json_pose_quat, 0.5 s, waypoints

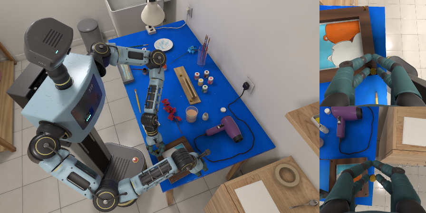R 614 -43 187, 35 31 -88, 65 -76 -1, 0, tips 19 -7 131, 19 6 130, -19 14 131, -19 -14 131. L 382 18 46, 24 -38 -89, -82 -58 2, 0, tips 18 4 130, 19 -9 131, -19 -13 130, -19 15 131. Base. Camera 569 -412 1185, -19 53 -83, 96 27 -5
{"right": {"position": [0.614, -0.043, 0.187], "rotation": [0.086, -0.911, -0.336, -0.225], "gripper": 0.000, "thumb": [0.019, -0.007, 0.131], "index": [0.019, 0.006, 0.130], "middle": [-0.019, 0.014, 0.131], "ring": [-0.019, -0.014, 0.131]}, "left": {"position": [0.382, 0.018, 0.046], "rotation": [0.117, 0.864, -0.446, 0.202], "gripper": 0.000, "thumb": [0.018, 0.004, 0.130], "index": [0.019, -0.009, 0.131], "middle": [-0.019, -0.013, 0.130], "ring": [-0.019, 0.015, 0.131]}, "base": [0.000, 0.000, 0.000]}

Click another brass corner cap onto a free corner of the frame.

{"right": {"gripper": 0.001, "thumb": [0.019, -0.006, 0.130], "index": [0.019, 0.003, 0.129], "middle": [-0.019, 0.009, 0.130], "ring": [-0.019, -0.009, 0.129]}, "left": {"position": [0.382, 0.017, 0.055], "rotation": [0.089, 0.876, -0.450, 0.149], "gripper": 0.023, "thumb": [0.018, 0.020, 0.131], "index": [0.019, -0.019, 0.131], "middle": [-0.019, -0.020, 0.131], "ring": [-0.019, 0.019, 0.131]}}
